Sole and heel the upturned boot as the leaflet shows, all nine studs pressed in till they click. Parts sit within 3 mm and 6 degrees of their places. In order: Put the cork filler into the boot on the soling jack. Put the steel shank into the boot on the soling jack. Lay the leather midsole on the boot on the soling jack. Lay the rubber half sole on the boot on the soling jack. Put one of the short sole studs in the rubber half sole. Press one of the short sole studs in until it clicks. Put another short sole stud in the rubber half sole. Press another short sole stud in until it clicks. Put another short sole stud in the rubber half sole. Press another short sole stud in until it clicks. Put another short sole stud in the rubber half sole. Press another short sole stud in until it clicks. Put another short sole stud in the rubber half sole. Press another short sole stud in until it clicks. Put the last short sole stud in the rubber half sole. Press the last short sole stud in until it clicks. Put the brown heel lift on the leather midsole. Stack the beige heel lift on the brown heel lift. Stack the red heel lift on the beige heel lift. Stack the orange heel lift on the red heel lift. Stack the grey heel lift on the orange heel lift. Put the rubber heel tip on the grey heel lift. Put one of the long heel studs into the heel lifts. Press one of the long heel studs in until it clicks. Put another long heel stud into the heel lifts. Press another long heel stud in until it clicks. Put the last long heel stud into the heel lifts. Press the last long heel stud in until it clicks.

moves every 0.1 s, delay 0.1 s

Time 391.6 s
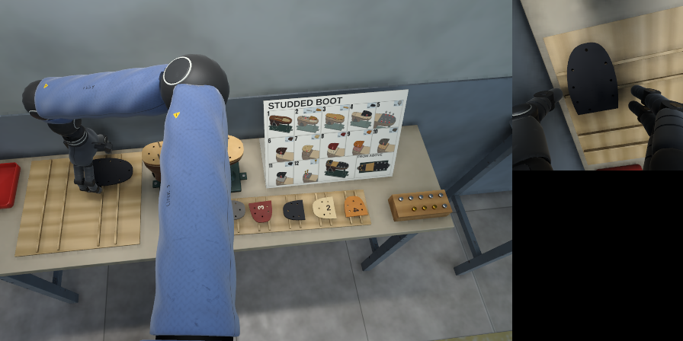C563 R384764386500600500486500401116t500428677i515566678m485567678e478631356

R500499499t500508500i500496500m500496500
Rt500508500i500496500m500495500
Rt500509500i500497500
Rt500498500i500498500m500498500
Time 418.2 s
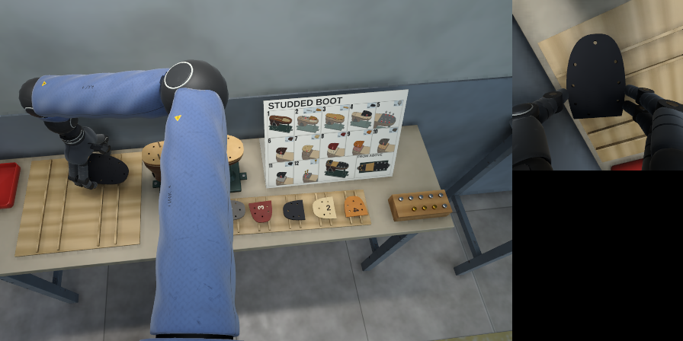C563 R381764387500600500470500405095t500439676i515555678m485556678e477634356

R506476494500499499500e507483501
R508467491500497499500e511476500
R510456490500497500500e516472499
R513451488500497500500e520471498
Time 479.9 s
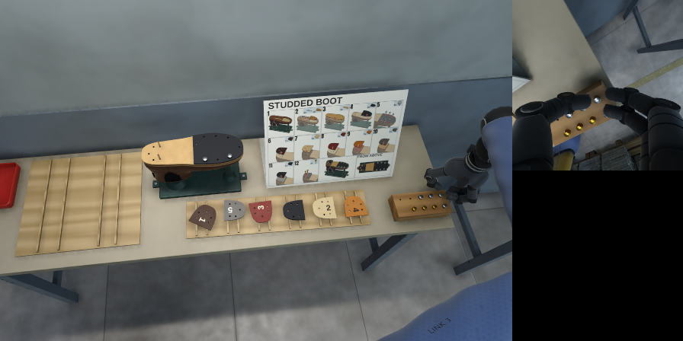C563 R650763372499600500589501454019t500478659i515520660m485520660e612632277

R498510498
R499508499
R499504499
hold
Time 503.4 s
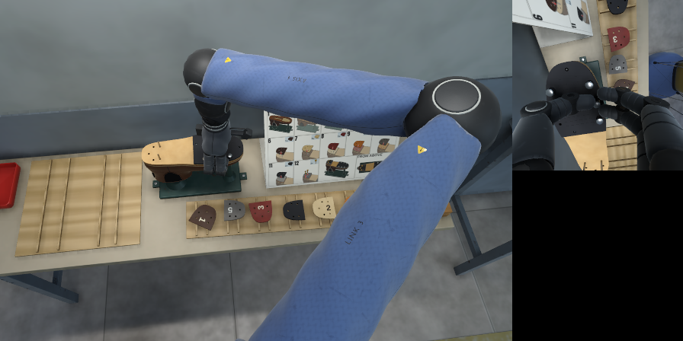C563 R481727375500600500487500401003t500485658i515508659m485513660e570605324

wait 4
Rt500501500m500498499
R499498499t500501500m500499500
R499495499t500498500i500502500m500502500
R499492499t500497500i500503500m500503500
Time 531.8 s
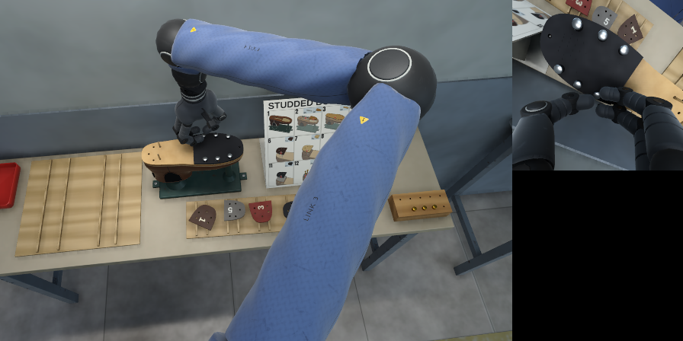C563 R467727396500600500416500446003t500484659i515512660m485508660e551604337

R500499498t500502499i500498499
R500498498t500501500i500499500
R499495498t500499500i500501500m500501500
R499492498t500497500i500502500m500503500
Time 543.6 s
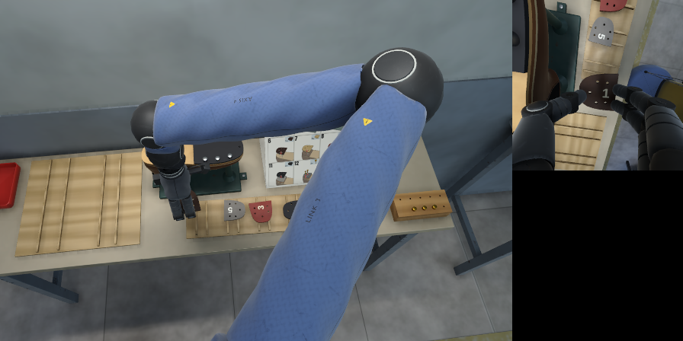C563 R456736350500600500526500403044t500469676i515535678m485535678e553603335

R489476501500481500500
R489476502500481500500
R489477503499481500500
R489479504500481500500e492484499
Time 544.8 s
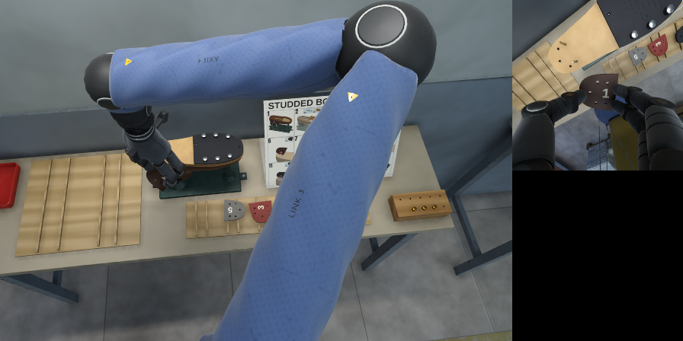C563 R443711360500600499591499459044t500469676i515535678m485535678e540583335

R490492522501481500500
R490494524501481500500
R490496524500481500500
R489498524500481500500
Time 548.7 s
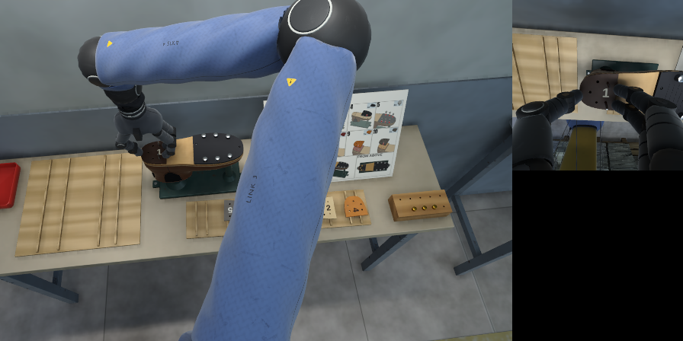C563 R435722380501600500599499512053t500462676i515537678m485537678e525588343

R500497498
R499492498
R499487499
R499485499
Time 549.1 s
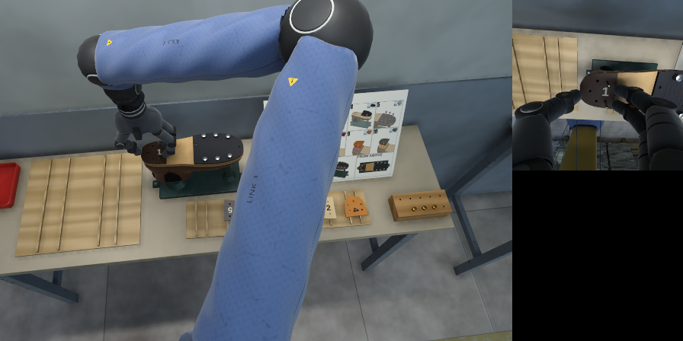C563 R435720380501600500599499512054t500461676i515537678m485537678e525587343

R499487498
R499492498
R499496499
hold
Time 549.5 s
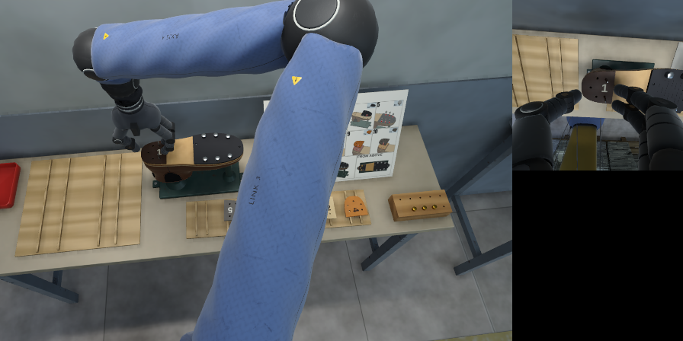C563 R435716380501600500599499512054t500461676i515537678m485537678e526585342

hold
R504497498e504498498
R511494496
R523490494
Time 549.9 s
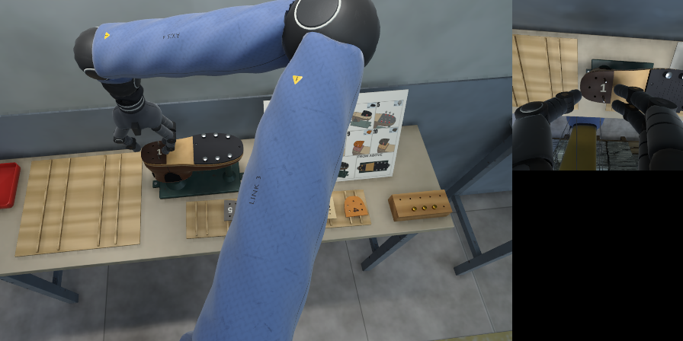C563 R436716380501600500599499512054t500461676i515537678m485537678e526584341

R534487493
R545486491
R552486490e548495475
R555490489e548498474
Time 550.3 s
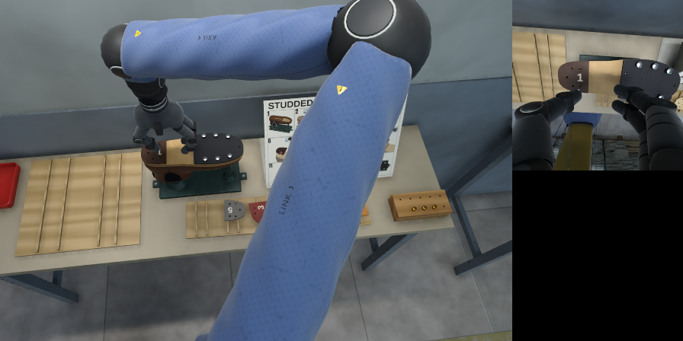C563 R452711377501600500599499512054t500461676i515537678m485537678e539582335

R555495489499501500500e547502473
R554502489e546507474
R555507489e545511473
R553512489e546523475
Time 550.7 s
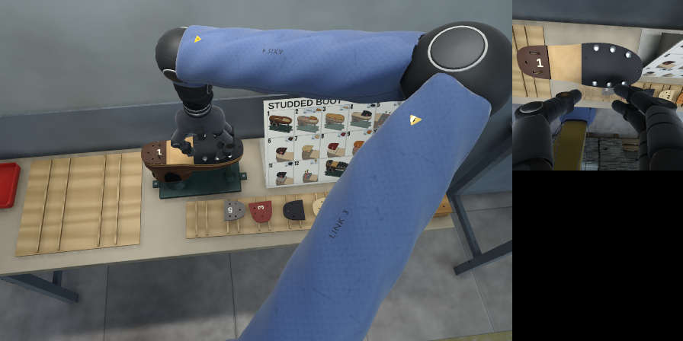C563 R476710373500600499599500511054t500461676i515537678m485537678e560582323

R552517489e548534475
R551522490500501499500e543531475
R550526490e535526476
R548528490e533523475
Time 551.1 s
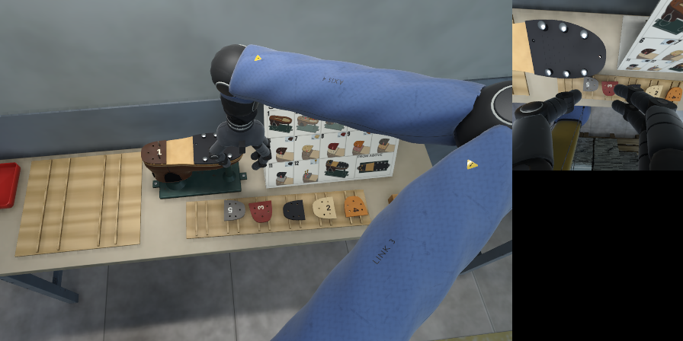C563 R499719369500600499599500511054t500461676i515537678m485537678e579592312

R547528490e532526474
R547528490e535535471
R548528490501501500500
R549529490
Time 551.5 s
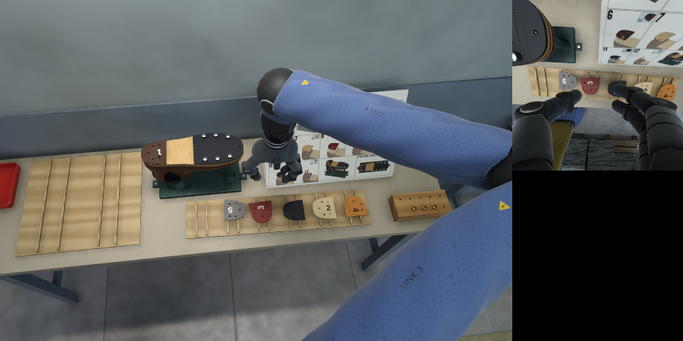C563 R519731366500600499599500511054t500461676i515537678m485537678e593604301

R547528491e525530471
R546528490e524532470
R547528490
R548528490
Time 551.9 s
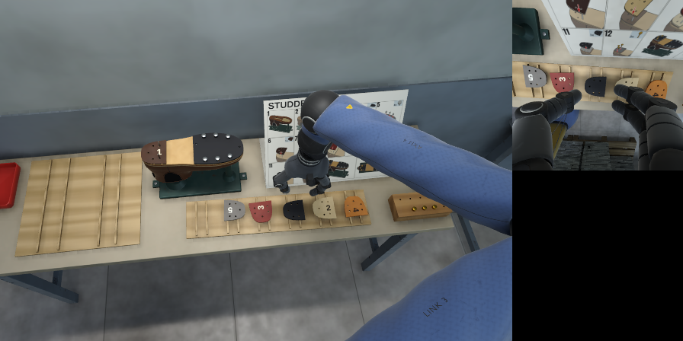C563 R540744362499600499600501510054t500461676i515537678m485537678e605617288

R546528490
R538529491e512520479
R529528494501501499500e509523484
R516522496e504519493
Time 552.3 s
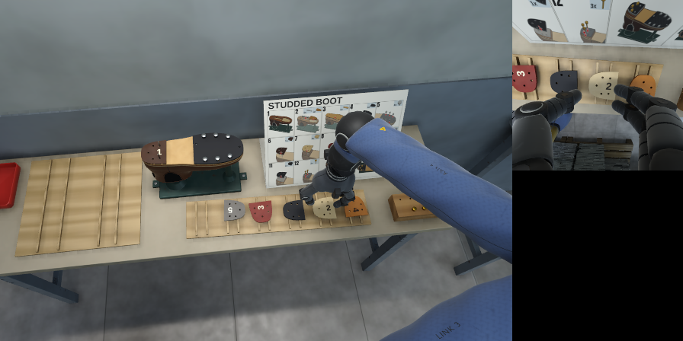C563 R558757359499600500600501510054t500461676i515537678m485537678e611625277

R506514498e502512497
R500506499
hold
hold
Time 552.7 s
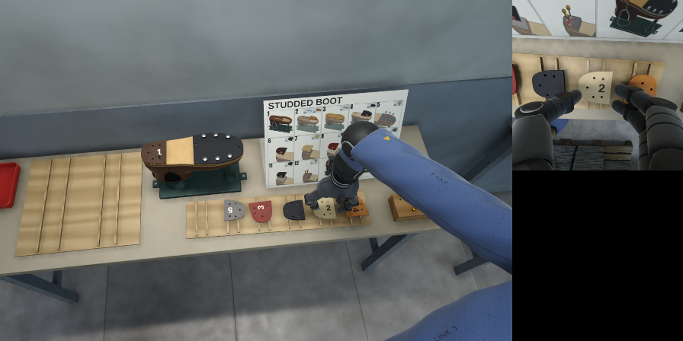C563 R561763359500600500600500509054t500461676i515537678m485537678e613631275

hold
R498501500
R498504500
R497508501
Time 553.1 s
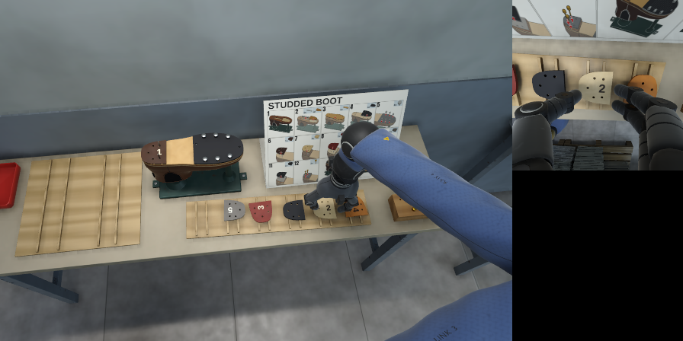C563 R560764359500600500600500509054t500461676i515537678m485537678e613631275

R497510501
R498509500
R499506499500500500500
R499502498
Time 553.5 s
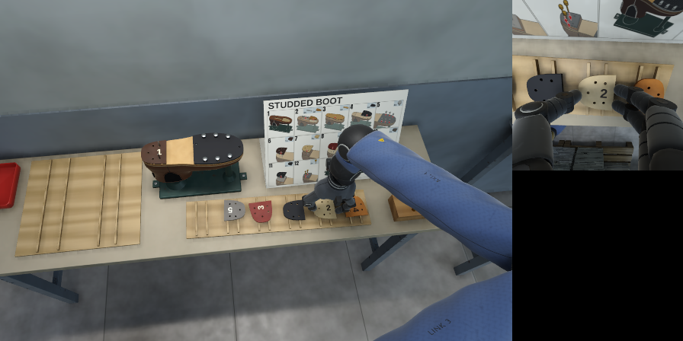C563 R560768360500600500600500509054t500461676i515537678m485537678e611632277

hold
hold
Rt500501500
Rt500504500i500496500m500496500
Ri500495500m500495500
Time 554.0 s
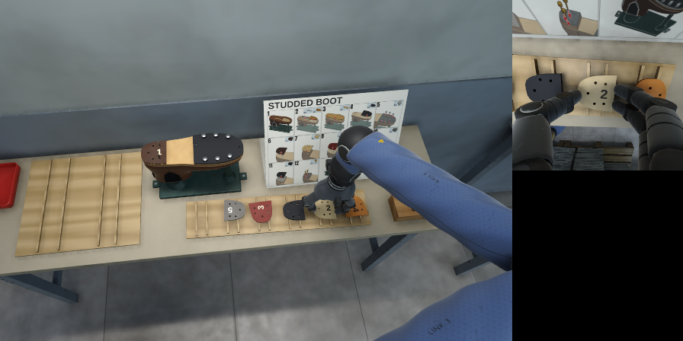C563 R560769359500600500600500509054t500461676i515537678m485537678e611632277

Rt500504500
Rt500504500i500495500m500495500
Rt500504500i500495500m500495500
Rt500504500i500495500m500495500
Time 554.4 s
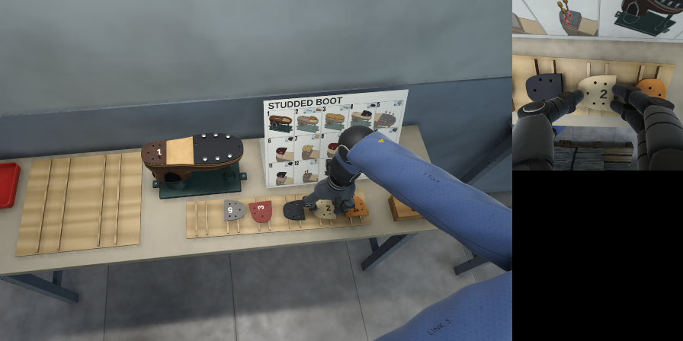C563 R560769359500600500600500509046t500465676i515533678m485533678e611632277

Rt500499500i500495500m500495500
Ri500499500m500495500
Rt500503499i500498499m500498499
Rt500507499i500496499m500496499
Rt500510498i500494498m500494498
R499496499
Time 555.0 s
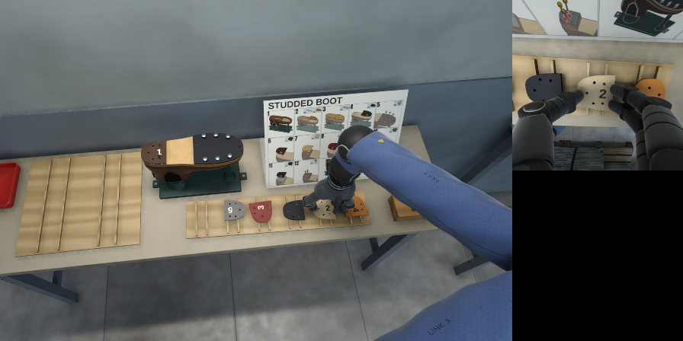C563 R560769359500600500600500509043t500465677i515530678m485530678e611632278

R499492499
R499486499
R499482499
R499483499
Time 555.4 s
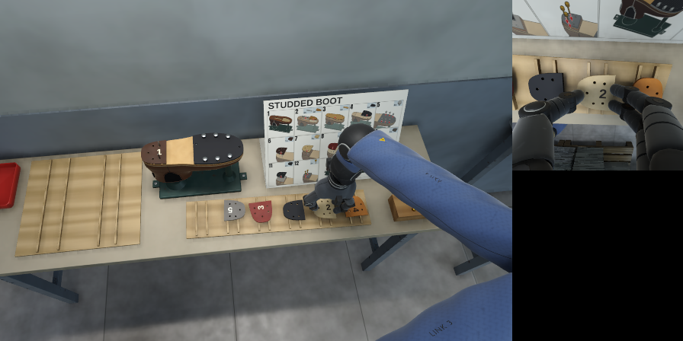C563 R560766359500600500600500509043t500465677i515530678m485530678e612631276

R499488500
R499494499
R499497499
hold
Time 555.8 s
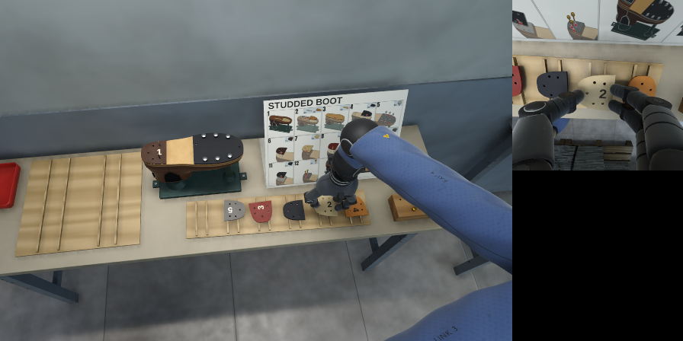C563 R560761359500600500600500509043t500465677i515530678m485530678e612631275

hold
R495495499
R489490499
R479482500
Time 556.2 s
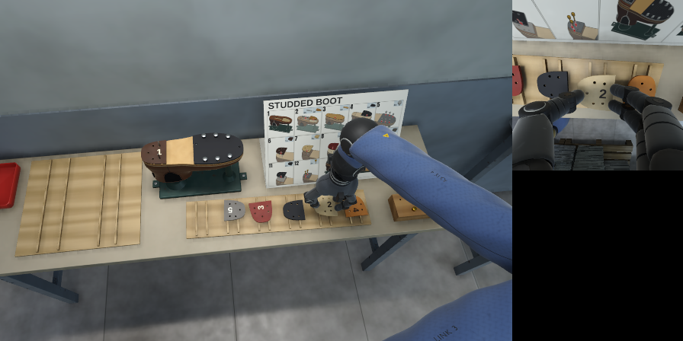C563 R559761359500600500600500509043t500465677i515530678m485530678e612630275

R469474500
R461467500e491488517
R457464500499499500500
R454462500
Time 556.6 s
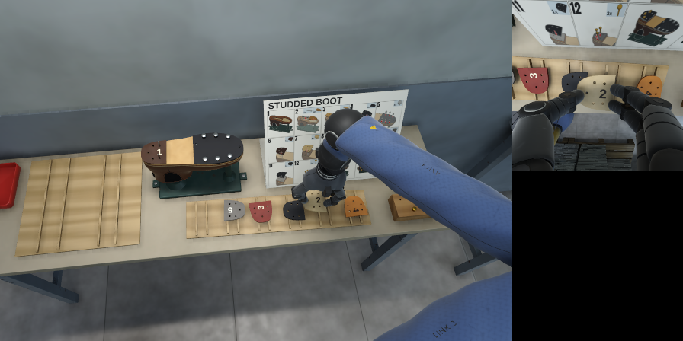C563 R548752359500600500600500509043t500465677i515530678m485530678e610627279

R454463499
R455462501e485485523
R455462501e485483523
R454464501e481482526
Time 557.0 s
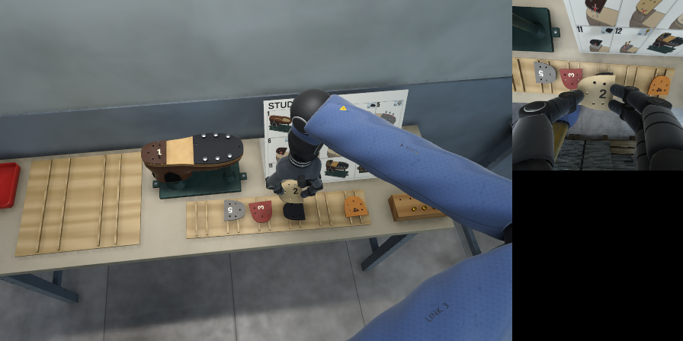C563 R529736360500600500600500510043t500465677i515530678m485530678e605621288

R451465502499499501500e478478528
R449468504e472468531
R449470506e467457531
R448474508e465462531
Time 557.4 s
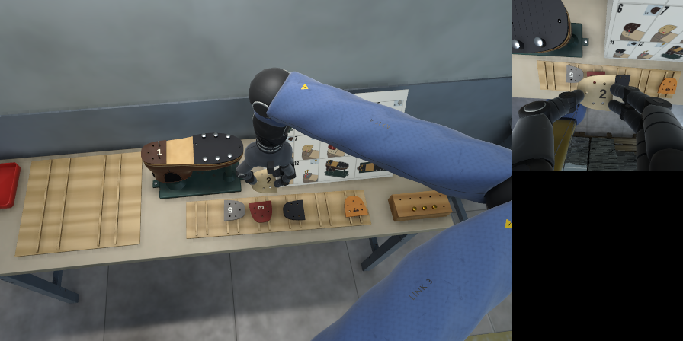C563 R509722361500600500599500511043t500465677i515530678m485530678e595610301

R447476509e465475531
R446480510e463484532
R447484512e463487531
R445488514500499501500e459490532
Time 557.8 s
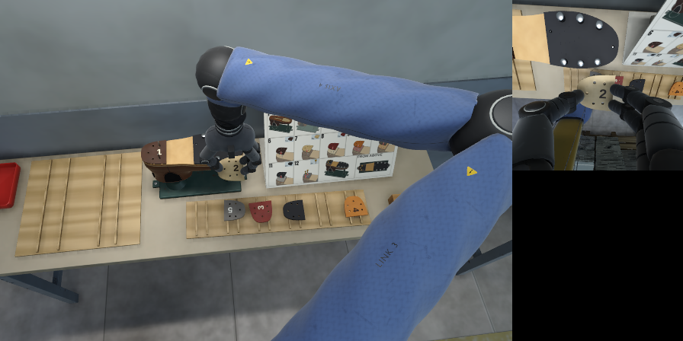C563 R487712365500600499599500511043t500465677i515530678m485530678e578597315

R445490515e455489531
R444493516e450480528
R445493517e449479525
R445493517
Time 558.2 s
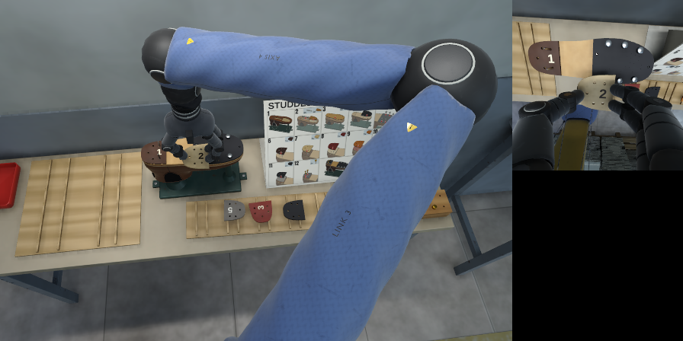C563 R461709372500600499599500511043t500465677i515530678m485530678e552587331

R447496516500499501500
R453502514
R461507512
R477511506
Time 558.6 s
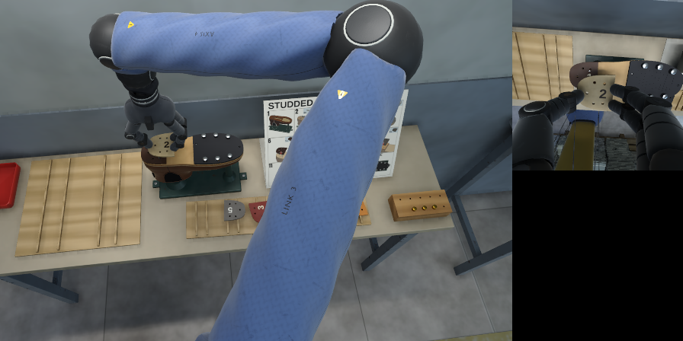C563 R442708378500600498599501512043t500465677i515530678m485530678e537587338

R491511501501500500500
R499506499
hold
hold
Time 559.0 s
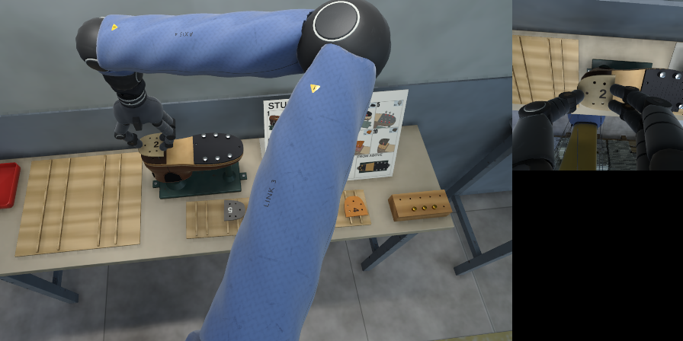C563 R436713380500600499599500512043t500465677i515530678m485530678e532590341

hold
R498501499
R498503499501500499500
R499505498
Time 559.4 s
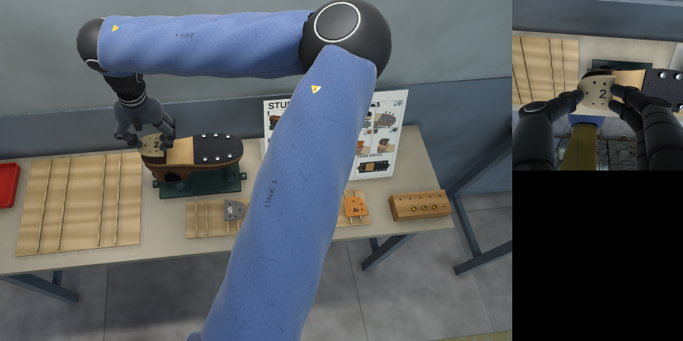C563 R436713380499600499599501512043t500465677i515530678m485530678e531590341

R499506498e497502502
R499506499
R498504499
hold
